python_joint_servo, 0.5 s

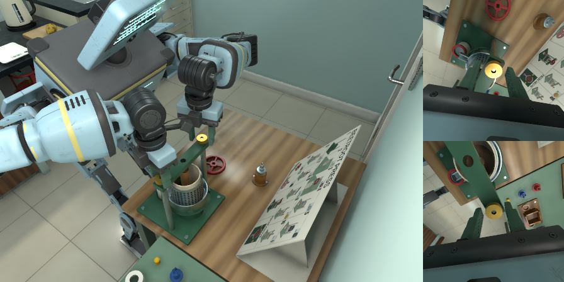R joints 161 41 -110 111 -61 86 167, 452 -181 1016, 1 0 -100, 98 -22 1, 42. L joints 134 10 -77 93 103 -104 -169, 451 -11 1015, 0 -1 -100, 96 27 0, 48. Torso joints 333. Base. Camera 830 -473 1578, -43 58 -69, 82 58 -3
right.servo_j([2.808, 0.711, -1.913, 1.941, -1.071, 1.508, 2.916])
right.gripper.move(0.042)
left.servo_j([2.333, 0.181, -1.337, 1.627, 1.792, -1.817, -2.945])
left.gripper.move(0.048)
torso.move(0.333)
base.move(0.000, 0.000, 0.000)

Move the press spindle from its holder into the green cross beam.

right.servo_j([2.780, 0.778, -1.815, 1.860, -1.082, 1.651, 2.835])
left.servo_j([2.400, 0.216, -1.341, 1.552, 1.841, -1.847, -2.875])
